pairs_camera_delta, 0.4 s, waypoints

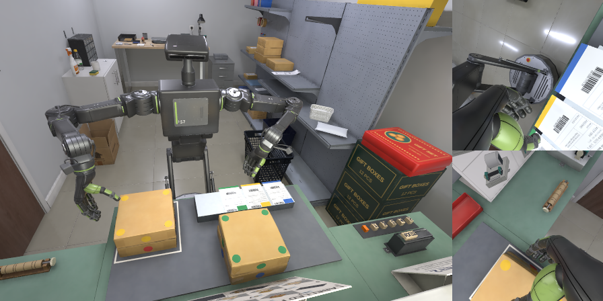R -401 191 748, 64 67 39, -74 68 5, 80, tips 15 -1 125, 21 94 126, 4 94 126, -13 95 122, -27 96 107. L 125 116 1078, -43 90 -4, 11 1 -99, 35, tips 15 -22 125, 21 -72 125, 4 -72 125, -13 -73 122, -28 -75 109. Base. Camera 1612, 6 -82 -57

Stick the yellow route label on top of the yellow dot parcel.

R: position x=+0 y=-1 z=+0 grip=-1 thumb thumb_x=+0 thumb_y=+0 thumb_z=+0 index index_x=+0 index_y=+0 index_z=+0 middle middle_x=+0 middle_y=+0 middle_z=+0 ring ring_x=+0 ring_y=+0 ring_z=+0 little little_x=+0 little_y=+0 little_z=+0 | L: position x=-1 y=+41 z=+23 grip=+1 thumb thumb_x=+0 thumb_y=+0 thumb_z=+0 index index_x=+0 index_y=+0 index_z=+0 middle middle_x=+0 middle_y=+1 middle_z=+0 ring ring_x=+0 ring_y=+0 ring_z=+0 little little_x=+0 little_y=+0 little_z=+0 | base forward=+0 left=+0 turn_left=+0.0
